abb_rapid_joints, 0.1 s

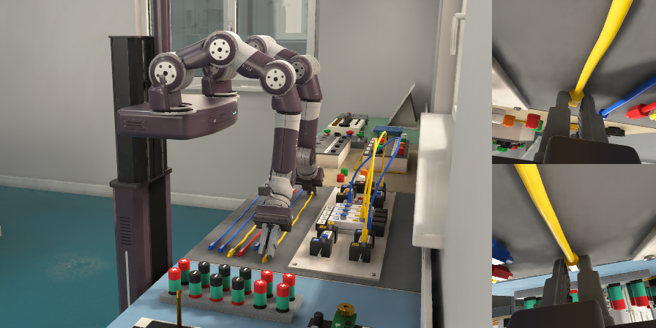R joints -8 67 37 79 -86 45 6, 370 -308 20, 0 -71 -70, 100 0 1, 12. L joints -12 72 26 87 -83 44 7, 372 279 21, 0 70 -71, -100 1 0, 12. Torso joints 836. Base. Camera 715 -1543 559, -30 92 -23, 95 31 0
T_ROB_R: MoveAbsJ [-7.5,66.9,37.3,79.3,-86.4,45.2,5.7], vmax, fine, tool0;
T_ROB_R: g_MoveTo 12.4;
T_ROB_L: MoveAbsJ [-12.0,71.5,26.3,86.7,-83.0,43.7,6.6], vmax, fine, tool0;
T_ROB_L: g_MoveTo 12.4;
Set_torso [836.5];
Set_base [0.0,0.0,0.0];

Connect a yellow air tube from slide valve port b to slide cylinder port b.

T_ROB_R: MoveAbsJ [-5.8,62.8,37.3,82.5,-85.7,42.3,4.2], vmax, fine, tool0;
T_ROB_R: g_MoveTo 0.4;
T_ROB_L: MoveAbsJ [-10.5,67.7,26.4,89.6,-82.6,40.8,5.7], vmax, fine, tool0;
T_ROB_L: g_MoveTo 0.4;
Set_base [0.2,0.0,0.0];
